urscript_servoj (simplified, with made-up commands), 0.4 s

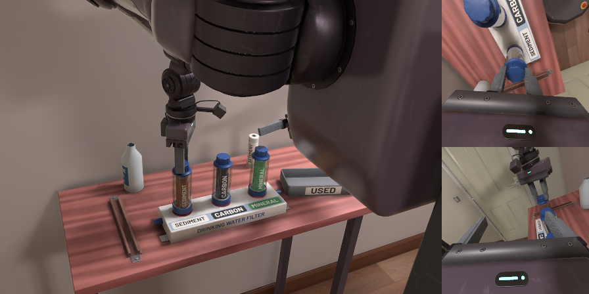R joints 56 50 -93 76 -18 67 -121, 463 -95 247, -15 99 -7, 92 12 -37, 110. L joints 99 18 -132 83 -51 13 -146, 519 131 176, -1 0 -100, -85 53 1, 33. Torso joints 915. Base. Camera -275 414 696, 78 -38 -49, -42 -91 4
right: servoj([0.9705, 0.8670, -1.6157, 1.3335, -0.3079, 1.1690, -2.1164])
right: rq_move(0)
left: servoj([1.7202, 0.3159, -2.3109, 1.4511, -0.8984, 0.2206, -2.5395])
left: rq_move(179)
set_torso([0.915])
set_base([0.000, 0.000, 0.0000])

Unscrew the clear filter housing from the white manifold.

right: servoj([0.9702, 0.8680, -1.6157, 1.3349, -0.3077, 1.1686, -2.1166])
left: servoj([1.6113, 0.3933, -2.1191, 1.4225, -1.0465, 0.1174, -1.7847])
left: rq_move(255)
set_base([0.000, 0.000, 0.0002])
